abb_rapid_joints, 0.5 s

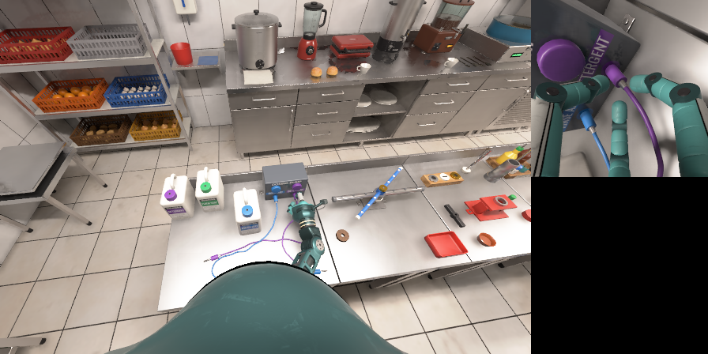R joints 31 6 65 119 -45 55, 569 -131 47, 82 9 -57, -56 -9 -82, 27, tips 0 -21 152, 19 11 152, -19 11 152. Torso joints 741. Base. Camera 106 1 829, 61 1 -79, 2 -100 0
MoveAbsJ [31.3,5.6,65.3,118.8,-45.3,54.9], vmax, fine, tool0;
g_MoveTo 26.5;
Set_thumb [0.0,-21.5,152.2];
Set_index [18.9,10.9,152.1];
Set_middle [-18.6,10.7,152.3];
Set_torso [741.4];
Set_base [0.0,0.0,0.0];

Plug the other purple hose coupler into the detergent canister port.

MoveAbsJ [36.0,-2.5,103.3,79.5,-65.0,96.4], vmax, fine, tool0;
g_MoveTo 32.0;
Set_thumb [0.0,-24.5,152.2];
Set_index [20.9,11.9,152.1];
Set_middle [-21.6,11.7,152.3];
Set_base [0.2,0.0,0.0];
